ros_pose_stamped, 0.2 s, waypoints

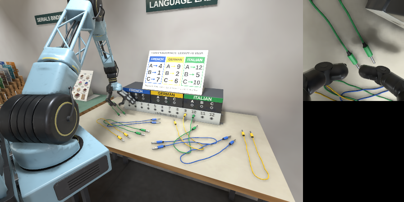R 568 448 70, -2 -17 -99, 66 -75 12, 16, tips 0 -21 158, 30 125 157, 0 19 160, -30 125 157. Base. Camera 5 -466 501, 66 66 -36, 70 -72 -2
pose: {position: {x: 0.5679, y: 0.4481, z: 0.0702}, orientation: {x: 0.934, y: 0.348, z: -0.037, w: 0.076}}
gripper: {position: 0.0161}
thumb: {thumb_x: 0.0000, thumb_y: -0.0207, thumb_z: 0.1575}
index: {index_x: 0.0303, index_y: 0.1248, index_z: 0.1567}
middle: {middle_x: 0.0000, middle_y: 0.0186, middle_z: 0.1598}
ring: {ring_x: -0.0303, ring_y: 0.1248, ring_z: 0.1566}
base: {forward: 0.0000, left: 0.0000, turn_left: 0.000}

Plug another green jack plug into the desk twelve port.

pose: {position: {x: 0.5682, y: 0.4508, z: 0.0439}, orientation: {x: 0.928, y: 0.365, z: -0.035, w: 0.071}}
gripper: {position: 0.0162}
thumb: {thumb_x: 0.0000, thumb_y: -0.0206, thumb_z: 0.1576}
index: {index_x: 0.0303, index_y: 0.1251, index_z: 0.1564}
middle: {middle_x: 0.0000, middle_y: 0.0183, middle_z: 0.1596}
ring: {ring_x: -0.0303, ring_y: 0.1251, ring_z: 0.1564}
base: {forward: 0.0001, left: 0.0000, turn_left: 0.000}
